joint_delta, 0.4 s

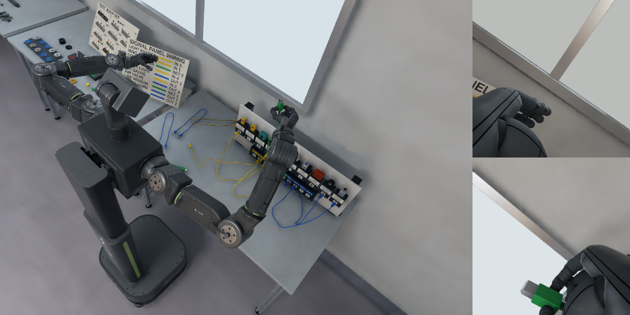R joints -32 92 90 96 120 -66 85, 408 -381 724, 38 93 -5, 91 -38 -16, 5, tips 14 26 90, 15 49 92, 6 38 53, -9 36 47, -18 36 43. L joints 79 101 -88 113 150 -6 19, 507 402 386, 55 -79 -26, -82 -57 0, 81, tips 13 10 103, 18 -89 104, 3 -90 105, -11 -90 102, -24 -88 86. Torso joints 799. Base. Camera -277 -697 1390, 51 32 -79, 66 -74 13

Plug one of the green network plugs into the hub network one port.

R500500500500500500500495t501507497i501494497m500500501r500500500l501500500 Lt500500500 B500500500
